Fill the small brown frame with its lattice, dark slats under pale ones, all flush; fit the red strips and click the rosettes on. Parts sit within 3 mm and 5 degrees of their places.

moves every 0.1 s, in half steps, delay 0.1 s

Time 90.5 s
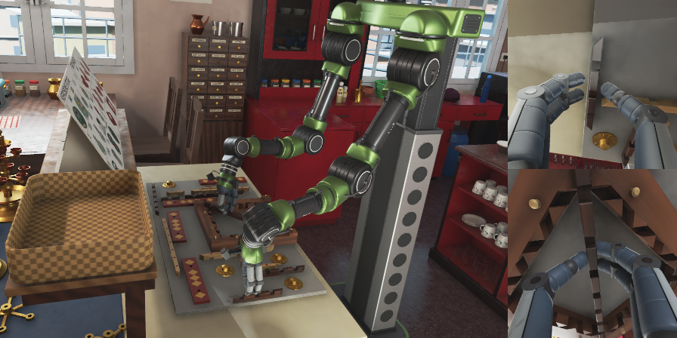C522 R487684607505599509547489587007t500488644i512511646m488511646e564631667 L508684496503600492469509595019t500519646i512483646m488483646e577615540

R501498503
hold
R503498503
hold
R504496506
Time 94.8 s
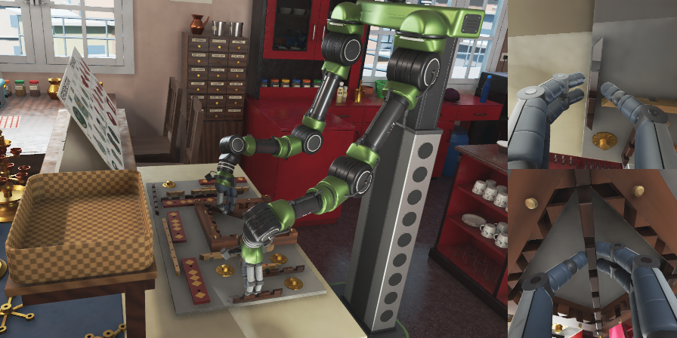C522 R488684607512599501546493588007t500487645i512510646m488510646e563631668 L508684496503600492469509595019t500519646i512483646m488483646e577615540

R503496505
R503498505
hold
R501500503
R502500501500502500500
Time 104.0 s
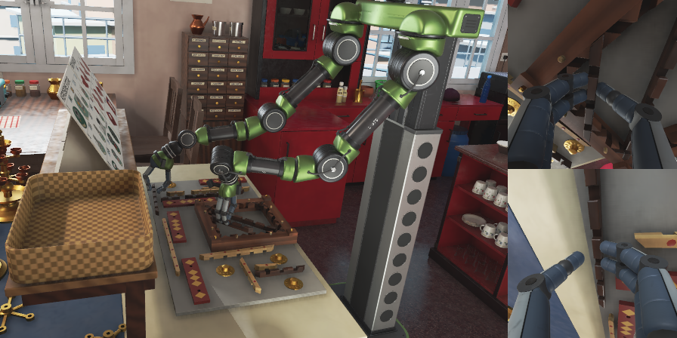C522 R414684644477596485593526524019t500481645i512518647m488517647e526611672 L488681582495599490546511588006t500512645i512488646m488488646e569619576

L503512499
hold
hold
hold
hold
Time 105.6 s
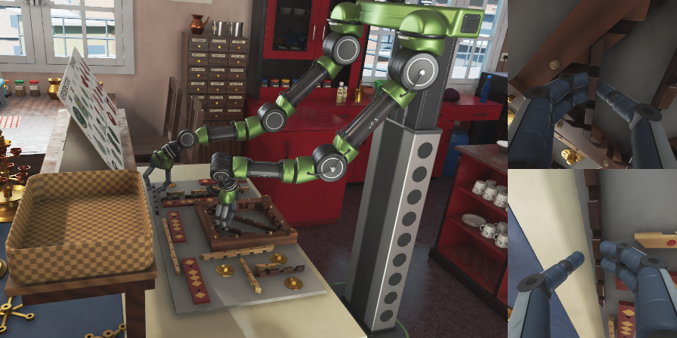C522 R414684644477596485593526524019t500481645i512518647m488517647e526611672 L488686582495599490546511588006t500512645i512489646m488489646e568619576

R505518497500498500500 Lt500499499i500499500m500499500
R505528497 L502494501t500501499i500498500m500498500
R503532499 L502490501t500502499i500497500m500497500
R502522501 L502482501t500503500i500496500m500496500
L503476499m500497500
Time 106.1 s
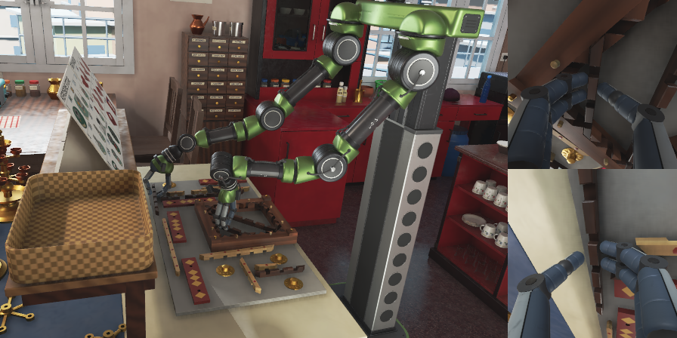C522 R414690643477596485593526525019t500481645i512518646m488517647e523609671 L487685582495599490546511588013t500515645i512486646m488485646e569619576

R504502499 L505470497499502502500t500502500
R504500499 L506470496499504502500t500502500i500498500m500499500
L506478496
Ri500502501 Lm500499501
Lt500501501
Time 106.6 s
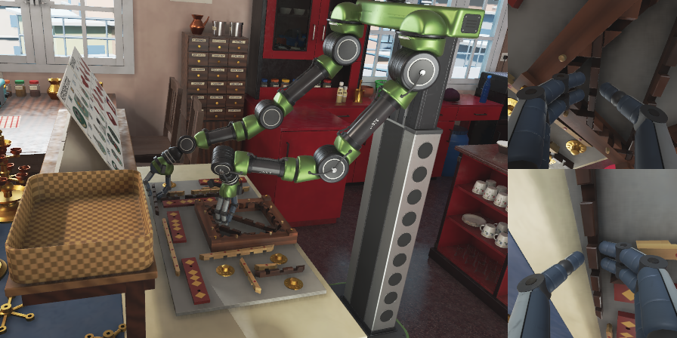C522 R414690643477596485593526525019t500481645i512517646m488517647e522608671 L488680581494599490548512587019t500519646i512483646m488482647e570620576

L502498501
Ri500503502
hold
Ri500503502
hold
R504496499
R504492499i500504501
Ri500504501
R503494499
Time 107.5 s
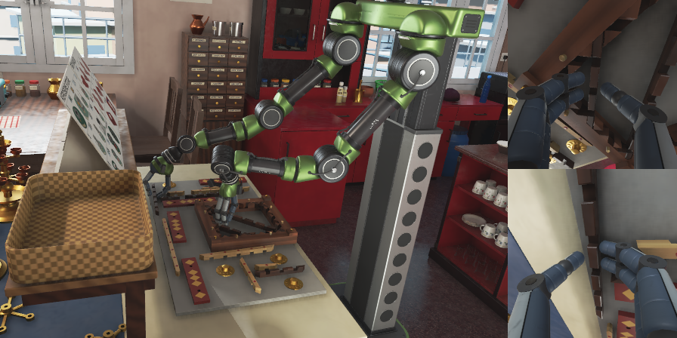C522 R414690643477596485593526525020t500481645i512518647m488517647e523609671 L488680582494599490548512587019t500519646i512483646m488482647e569620576

R495494496
R489496496i500499500
hold
hold
R503500499i500499499
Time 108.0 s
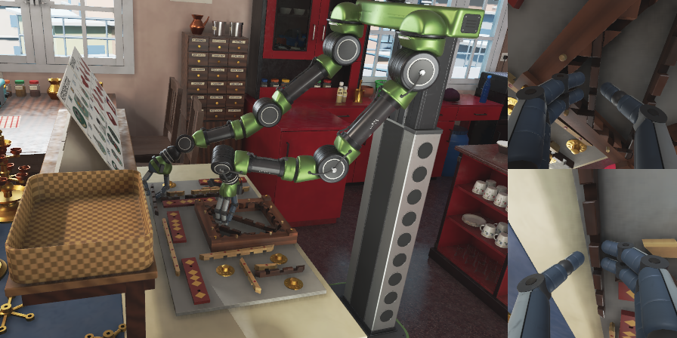C522 R412690643477596485593526525020t500481645i512519647m488518647e520605670 L488680582494599490548512587019t500519646i512483646m488482647e570620576

R506504500
Ri500499500
hold
R506500500
hold
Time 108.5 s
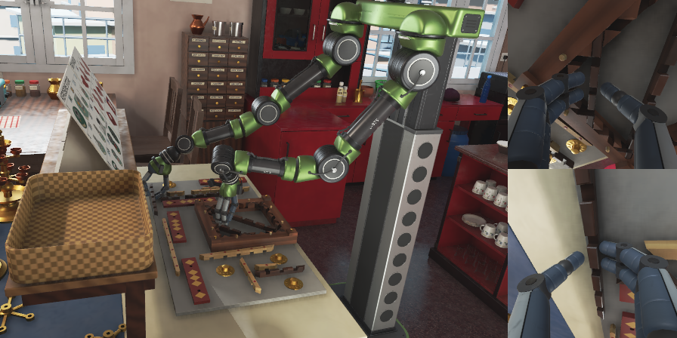C522 R413690643477596485593526525019t500481645i512516646m488517647e519604670 L488680582494599490548512587019t500519646i512483646m488482647e570620576

Ri500502501
hold
R504494499
R504482499i500503501
R504470499
R504462499i500501500
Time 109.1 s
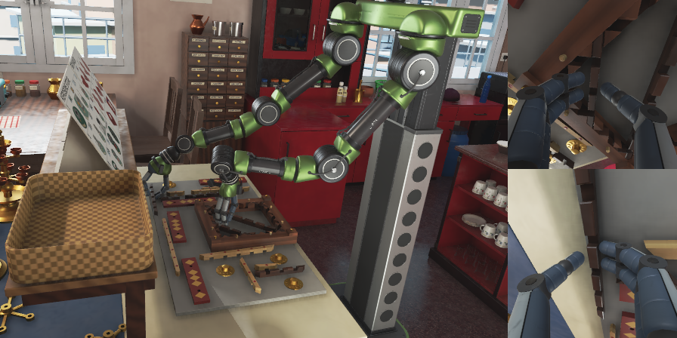C522 R413689643477596485593526525020t500481645i512518647m488517647e521607671 L488680582494599490548512587019t500519646i512483646m488482647e570620576

R504466499
R506478500i500499500
R504488501
hold
hold
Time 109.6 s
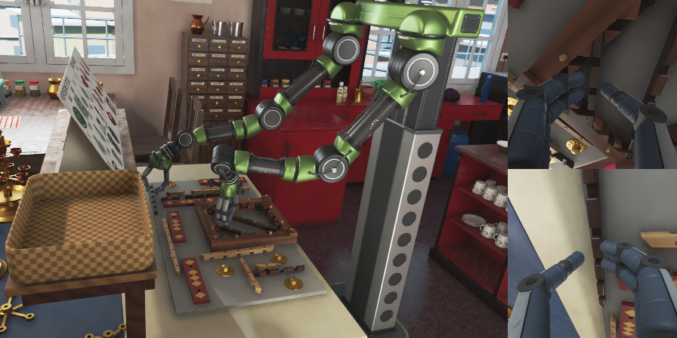C522 R413685643477596485593526525020t500481645i512518647m488517647e523609671 L488680582494599490548512587019t500519646i512483646m488482647e570620576

hold
hold
hold
R504496499
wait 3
R504508499510500503500
R505518497517500506500
R505530497
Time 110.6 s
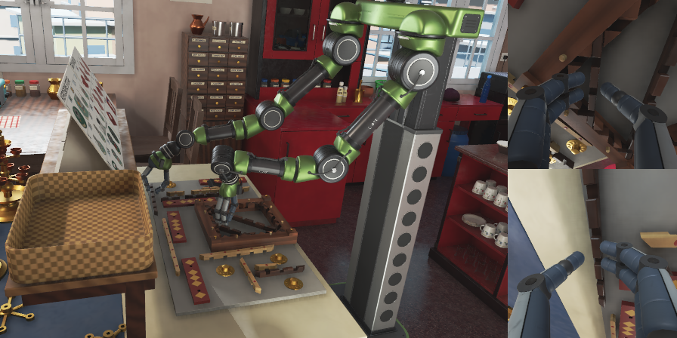C522 R413686643476596489593526526020t500481645i512518647m488517647e524609670 L488680582494599490548512587019t500519646i512483646m488482647e570620576

R503532497510500503500
R503524499
hold
hold
hold
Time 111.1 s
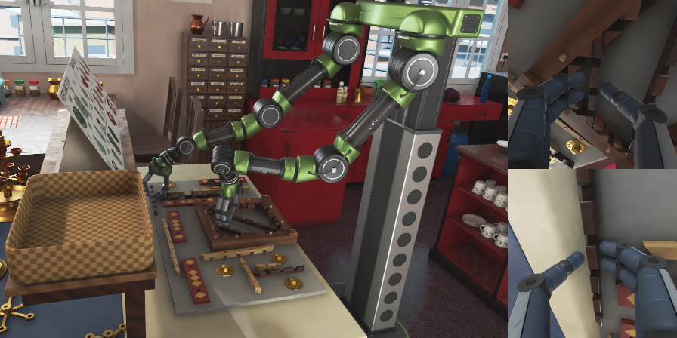C522 R413690643475597493593526527019t500481645i512517646m488517646e521606669 L488680582494599490548512587019t500519646i512483646m488482647e570620576

Rm500501500
Ri500501500
R504496499
R504492499i500502501m500501501
R504490499
R502490501m500501501
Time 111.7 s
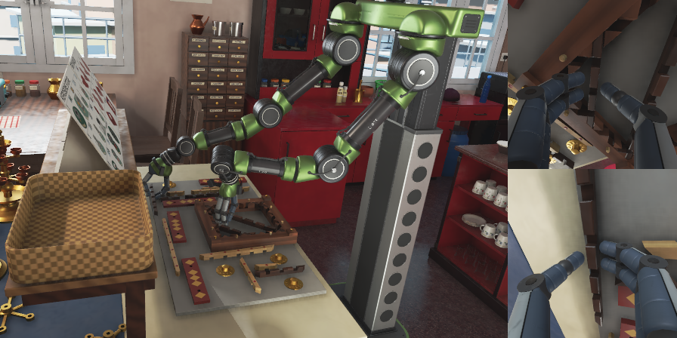C522 R413690642475597493593526527020t500481645i512518647m488518647e521607669 L488680582494599490548512587019t500519646i512483646m488482647e570620576

R498494499
R492496498i500500499
R489496496m500499499
hold
R501498498
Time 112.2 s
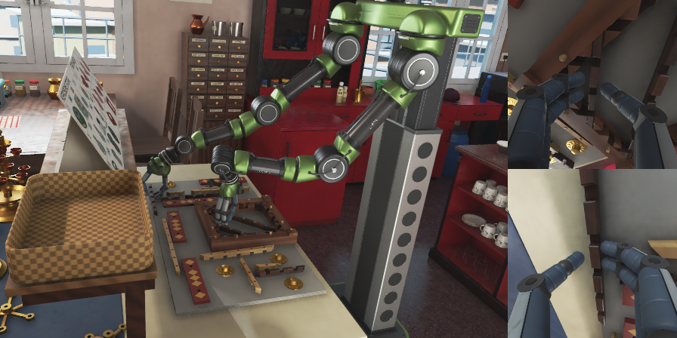C522 R411690642475597493593526527020t500481645i512518646m488518647e518602668 L488680582494599490548512587019t500519646i512483646m488482647e570620576

R506502500
R508502501
hold
Ri500500501
hold
Rm500501501
hold
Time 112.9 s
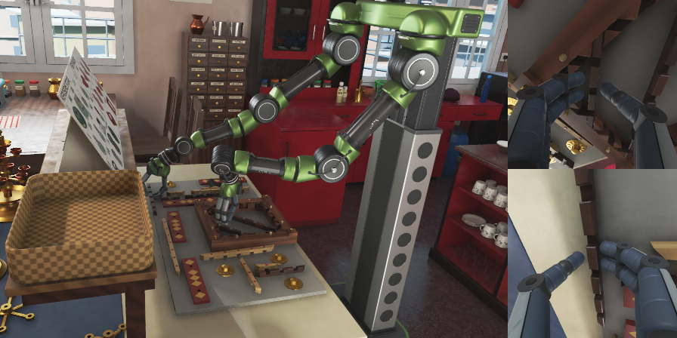C522 R411690642475597493593526527019t500481645i512517646m488517646e517602668 L488680582494599490548512587019t500519646i512483646m488482647e570620576

Rt500504500i500497500m500497500
Rt500505500i500495500m500495500
Rt500505500
R504498499t500505500i500496500m500496500
Rt500501500i500500501m500499500
Rt500507497i500495498m500495498
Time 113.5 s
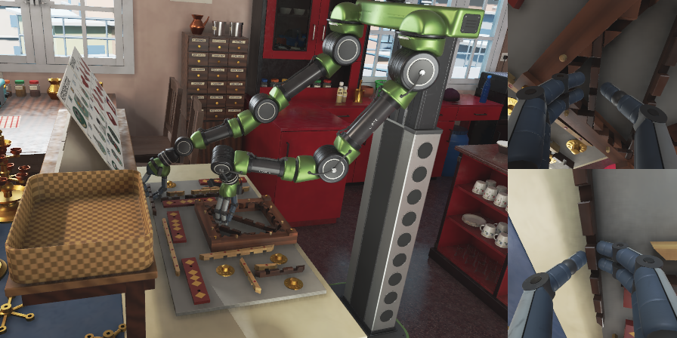C522 R411691642475597493593526527011t500486646i512513647m488514647e517601668 L488680582494599490548512587019t500519646i512483646m488482647e570620576

R506496500t500514493i500490495m500489495
R504486499t500518491i500485494m500485494
R504476499i500486494
R504474499m500485494
hold
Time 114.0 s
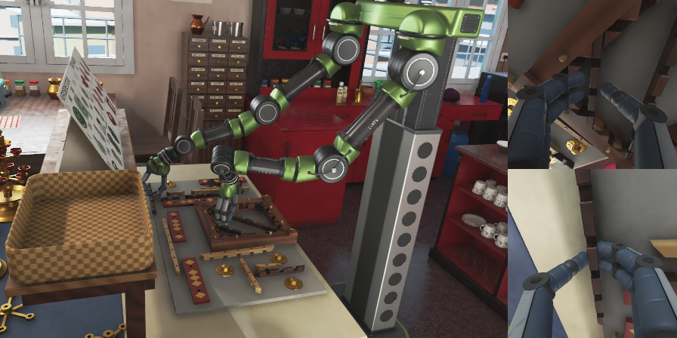C522 R411688642475597493593526527007t500489644i512513646m488513646e519604668 L488680582494599490548512587019t500519646i512483646m488482647e570620576

Ri500485494
hold
R504496501
hold
hold
hold
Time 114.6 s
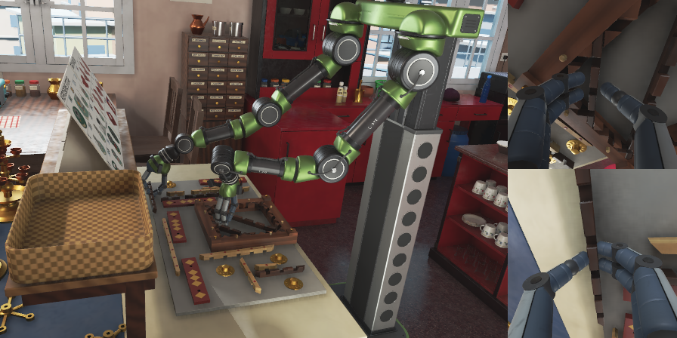C522 R411688642475597493593526527007t500489644i512512646m488513646e520605668 L488680582494599490548512587019t500519646i512483646m488482647e570620576

R520476490503498499500t500514493m500485493 L506486496499504515500
R540456475503492497500 L513474492500510532500
R576444453506484496500 L530472478495528553500
R607446436506478494500 L548478463488548568500
R628454422509472490500 L566488446473570565500
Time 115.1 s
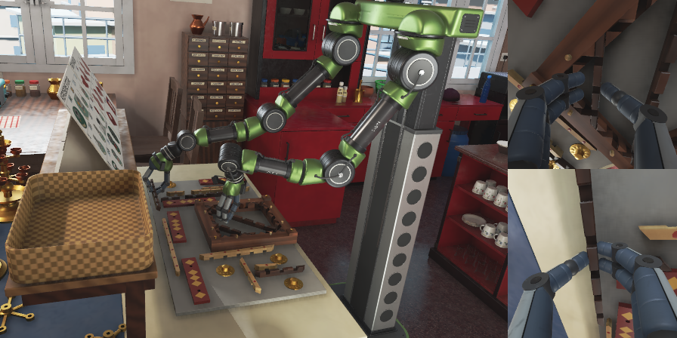C522 R418682638477597493591524533007t500489644i512512646m488513646e532616668 L490677580475596490552522582019t500519646i512483646m488482647e585628576

R634460417509470490500 L577494432458586552500
R635468415510466489500 L582498422443594532500
R635476415508464488500 L583500418435596513500
R637482414508462488500 L584504416429596498500
R638490412506462487500t500514494i500485493 L587508415429594485500
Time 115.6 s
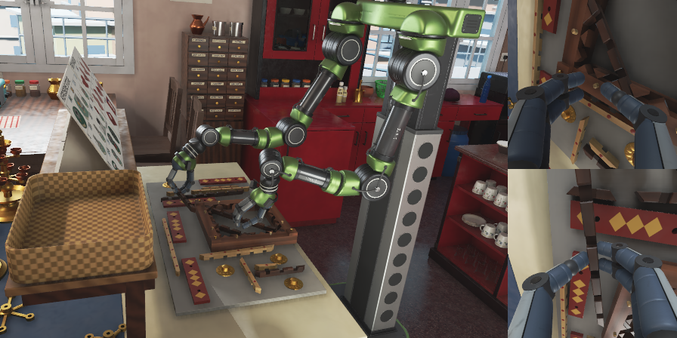C522 R446675621485599496583515554007t500489644i512512646m488513646e550626666 L505675565441580490576559526019t500519646i512483646m488482647e610635577

R640496413506460487500 L587512415431594473500
R637502414506460489500 L585514414436594463500
R634506417506460489500 L582516415446594451500
R627510421504460489500 L577516418460594441500
R611514431504464489500 L570516422480590432500
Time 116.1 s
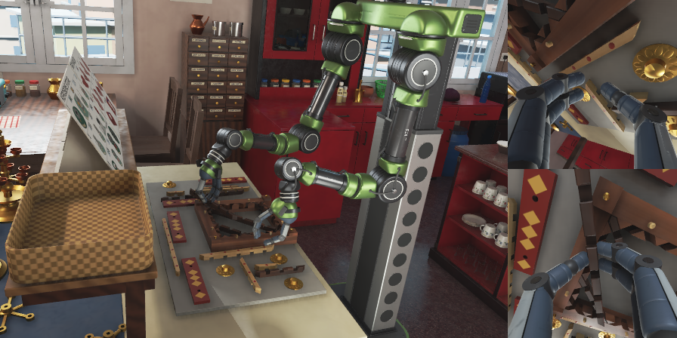C522 R477675601494600498563505577007t500489644i512512646m488512646e562630665 L524678545456589491575531442019t500519646i512483646m488482647e619635578

R594516442503470490500 L561516429496582429500
R574518455502476492500 L552516437506572437500
R555518467500482494500 L547516446512564449500
R534512480t500513495m500484493 L542518455510554470500
L537518464507544485500
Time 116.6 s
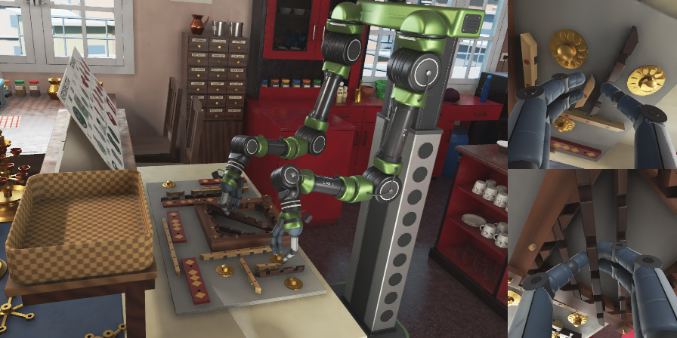C522 R492679592500600499549501587007t500489644i512512646m488512646e566631664 L536682532495600507542509410019t500519646i512483646m488482647e612635575

L526514479501528496500
hold
hold
L500498500
hold
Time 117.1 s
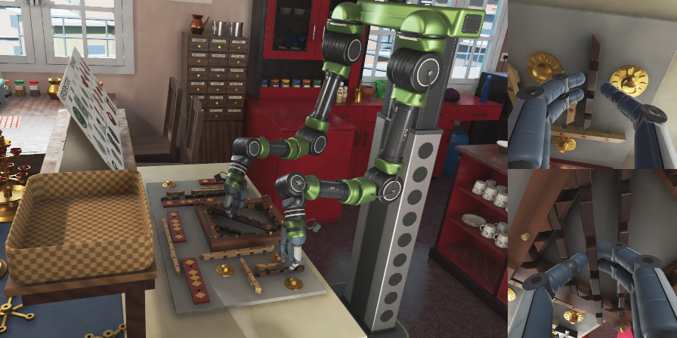C522 R493679591500600499549501587007t500488644i512512646m488512646e566631664 L539684530498600508531509405019t500519646i512483646m488482647e614635575

L502498501500500500500
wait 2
L501498503
hold
R499500504 L499498504
hold
L501498504
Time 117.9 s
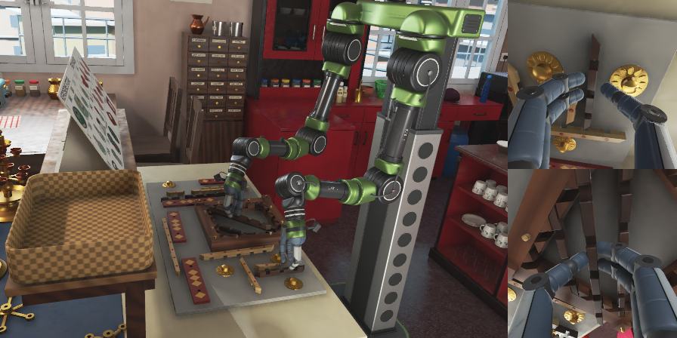C522 R493679592500600499549501587007t500488644i512512646m488512646e566631664 L539684530498600508531509405019t500519646i512483646m488482647e614635575

hold
hold
hold
R502508501500498500500
R502516501
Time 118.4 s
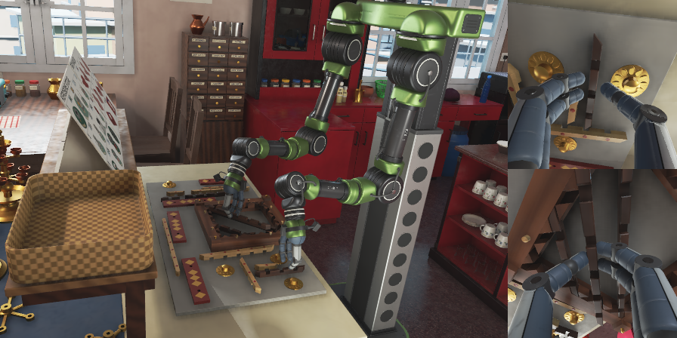C522 R493679592500600499549501587007t500488644i512512646m488512646e566631664 L539684530498600508531509405019t500519646i512483646m488482647e614635575

R501520503
R501518503
R501516503
R502514501
hold
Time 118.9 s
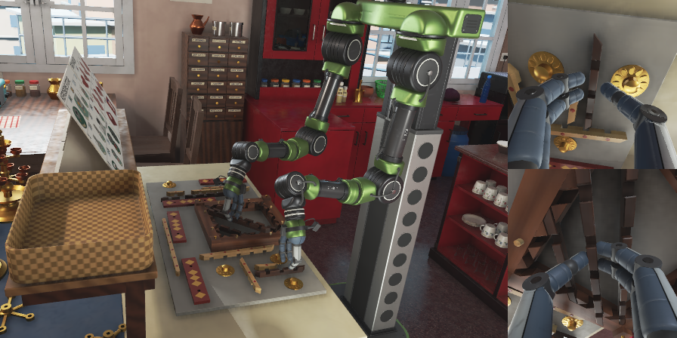C522 R493684592501600499548501588007t500488644i512512646m488512646e566631665 L539684530498600508531509405019t500519646i512483646m488482647e614635575

R502504501
hold
hold
R501506503
R501512503
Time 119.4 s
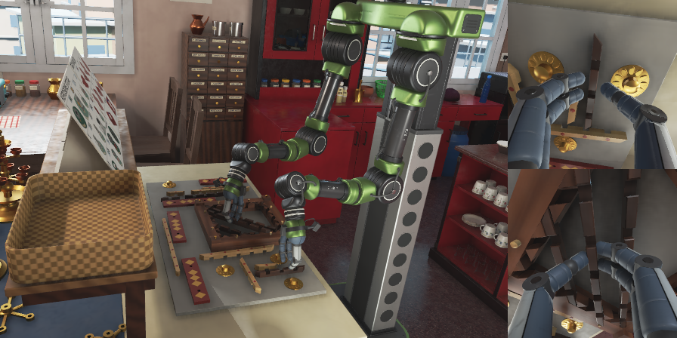C522 R493684592501600499548501588007t500488644i512512646m488512646e566631665 L539684530498600508531509405019t500519646i512483646m488482647e614635575

R501518503
R502518501
R502512501
hold
hold
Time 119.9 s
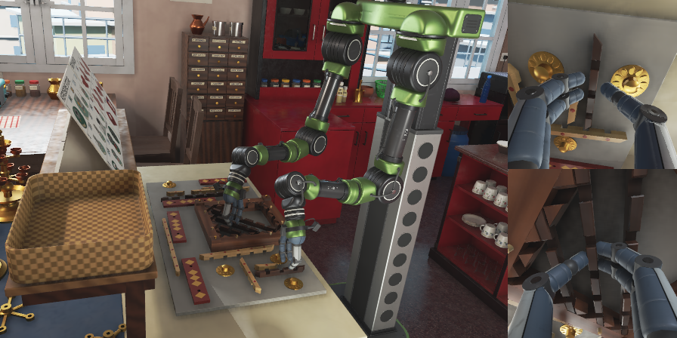C522 R493687592500600499548501588007t500488644i512512646m488512646e566631665 L539684530498600508531509405019t500519646i512483646m488482647e614635575

Rt500510496i500489495m500488494 L501508503
Rt500503499i500496499m500496499 L499520502500502500500
R501496503t500499500i500501500m500501500 L499530502
R501490503t500498500i500502500m500502500 L501534503
R501482503t500497500i500503500m500503500 L502526501
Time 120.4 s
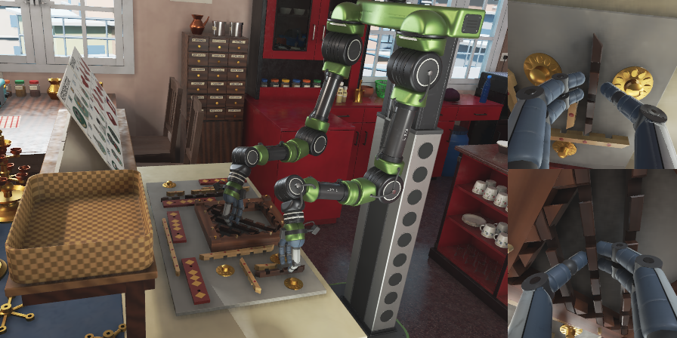C522 R493687592501600499548501588011t500486645i512513646m488514646e566631665 L538688530498600508530509405019t500519646i512483646m488482647e614635575

R501474503500498500500
R501464504500496500500
R498460506500492500500t500498500i500502500m500502500
R498468506t500498501i500502500
Rt500498501m500502500
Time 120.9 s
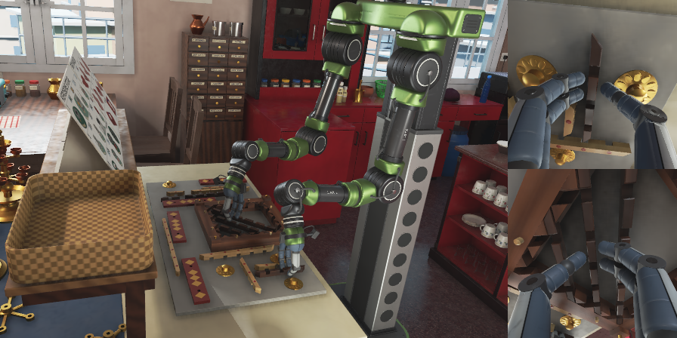C522 R492680592501600499545501589017t500483645i512517646m488517646e566631665 L539690530498600508530509405019t500519646i512483646m488482647e614635575

hold
Rt500499500i500501500
R501498503
hold
Lt500494500i500504501m500506500
hold
Lt500494499i500504500m500506499
Lt500494500i500506500m500506500
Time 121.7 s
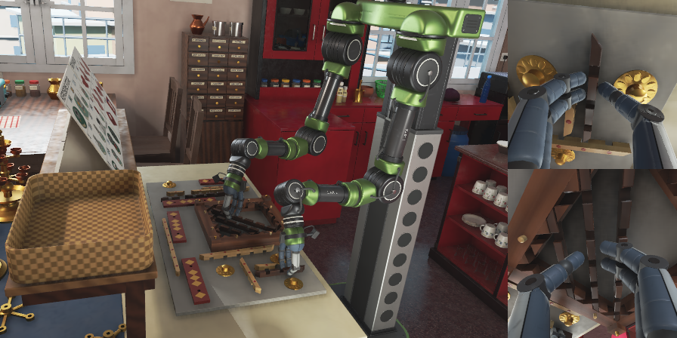C522 R492680593501600499545501589020t500481645i512518646m488518647e566631665 L539690530498600508530509405010t500514646i512486647m488487647e614635575

Lt500499500i500506500m500501500
Lt500496498i500503498m500504498
L501492503t500489495i500508496m500509496
L501482503t500482491i500512494m500514494
L501476503t500481490i500514494m500515493
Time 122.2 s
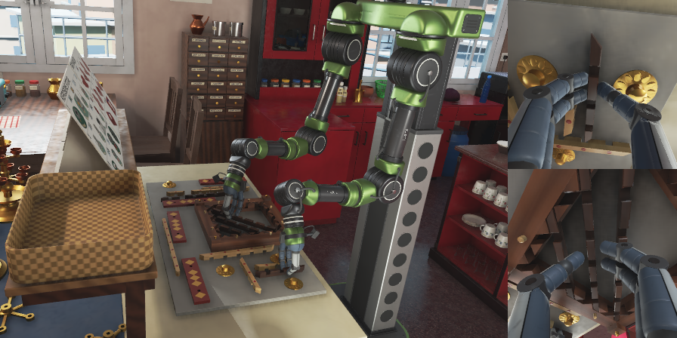C522 R492680593501600499545500589020t500481645i512518646m488518647e566631665 L539690530498600508530509405007t500512645i512488646m488488647e614635575

Lm500516493
hold
Lt500483492
hold
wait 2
R492490525499474502500
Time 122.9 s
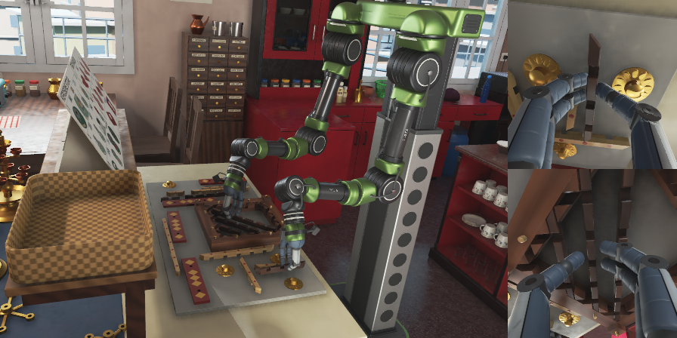C522 R492680593501600499545500589020t500481645i512518646m488518647e566631665 L539687530498600508530509405006t500511645i512488646m488488647e614635575

R483480553501444503500t500505498i500497499m500496499 L501494504499498502500
R470472585499414502500t500502500i500498500m500498500 L496472520497486501500
R465470602499394504500t500506498i500495499m500495499 L488450542496472507500
R462468612495386515500t500512496i500491497m500491497 L481440572489452532500
R464472612492384531500t500502500i500499500m500498500 L477446598485438558500
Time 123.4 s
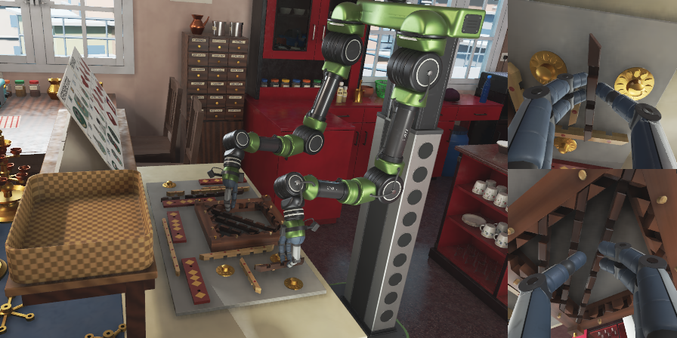C522 R486675608498600499490501599007t500489643i512512645m488512645e561630669 L536681536491600505542508410006t500511645i512488646m488488647e615635576

R467474607490392551500t500495502i500503501m500503501 L474452618494424578500
R474478601490400568500t500492503i500505502 L473454630511418583500
R475480597497406579500 L465460640535412574500
R474480594511408583500 L459470646556410560500
R470480598529410579500 L452480653575410541500
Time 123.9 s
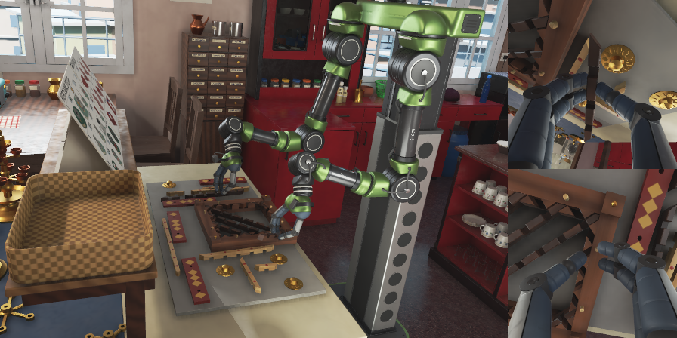C522 R480671628464592482432487572015t500484645i512515646m488515646e570633678 L530673559446584492571540442006t500511645i512488646m488488647e632635579

R467480601546412572500 L450486654586412526500
R463478606562414560500 L449486656591414511500
R463478608576416550500 L449486656591414498500
R462476610586418539500 L449488656586412482500
R462478610592420528500 L449492650576410466500
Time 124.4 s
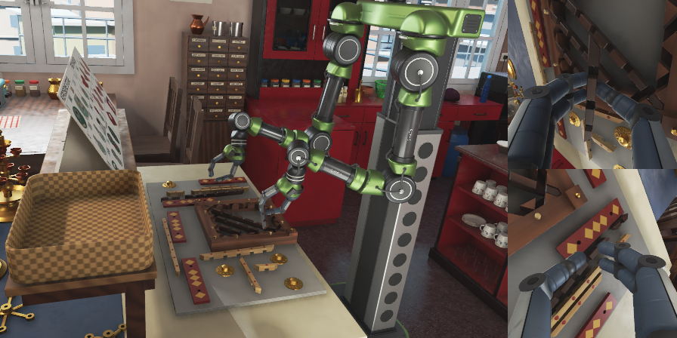C522 R472667649437575480423437508015t500483645i512515646m488515646e575634680 L519669591437577500575561524006t500511645i512488646m488488647e623635578

R460476611595420518500 L452506636555412446500
R458478608596418508500 L458522617532420433500
R458478608592416494500 L464534591511436426500
R460478605588414480500 L471536570496450429500
R459478600576414461500 L479534552492460447500
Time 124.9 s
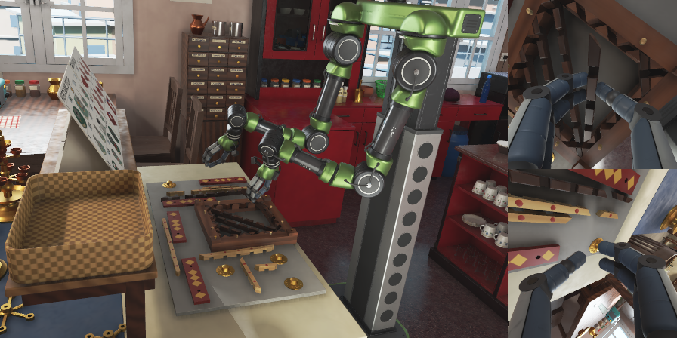C522 R463663672439579492449453428015t500483645i512515646m488515646e569633680 L511674616473596496560520578006t500511645i512488646m488488647e595631585

R459478594564414445500 L486532542492468466500
R462480584546418429500 L494522525495478484500
R467482576532424422500
R472486567520428431500
R476488562511432447500
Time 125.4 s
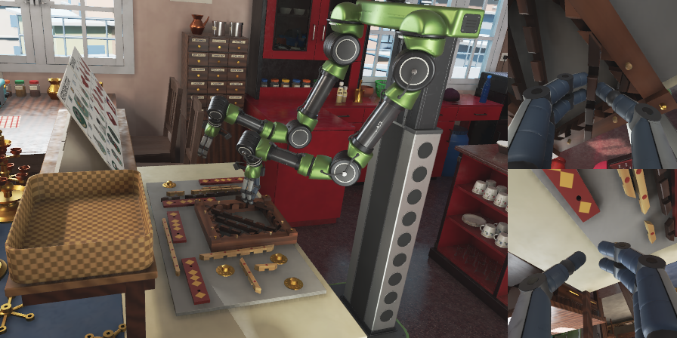C522 R456660691481598499494498400015t500483645i512515646m488515646e547626680 L508679622495599489548513587006t500511645i512488646m488488647e586628589

R481494553506440468500
R486496544502452486500 L503498499
R493498527501470496500
hold
R501498503
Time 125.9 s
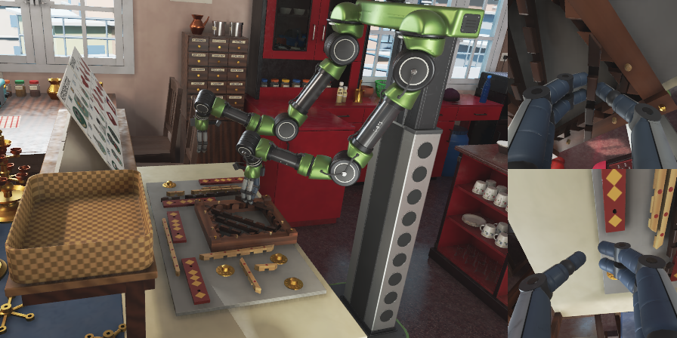C522 R453659701501600500530500405015t500483645i512515646m488515646e542624683 L508679622494599489548513587006t500511645i512488646m488488647e586628589

Li500515493m500517492
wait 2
R503498499
hold
R503498497 L503498497
R503498497500498500500
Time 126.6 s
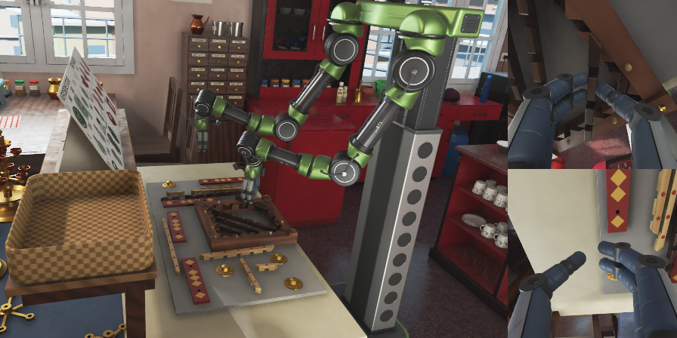C522 R453659701500600500530500405015t500483645i512515646m488515646e542624683 L508679622494599489548513587006t500511645i512488646m488488647e586628589

hold
hold
hold
L503506497
L503514497500502500500t500484493
